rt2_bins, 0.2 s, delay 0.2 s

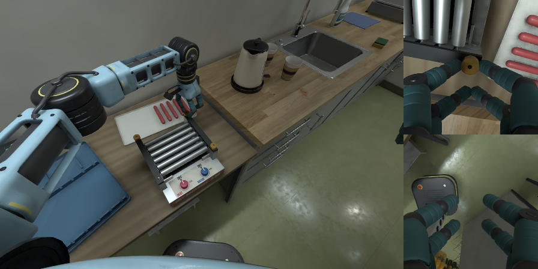R 329 -388 1068, 0 0 -100, -5 -100 0, 28, tips 18 -22 131, 19 22 131, -19 22 131, -19 -22 131. L 588 87 862, -3 -4 -100, 66 75 -4, 18, tips 19 16 131, 19 -18 131, -19 -6 127, -19 7 127. Base. Camera 126 4 1346, 58 5 -81, 8 -100 0

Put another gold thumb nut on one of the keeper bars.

0 128 128 128 128 128 128 190 128 128 128 128 128 128 128 128 128 128 128 128 128 128 128 128 128 128 191 128 129 128 128 128 128 128 123 130 128 133 130 128 128 128
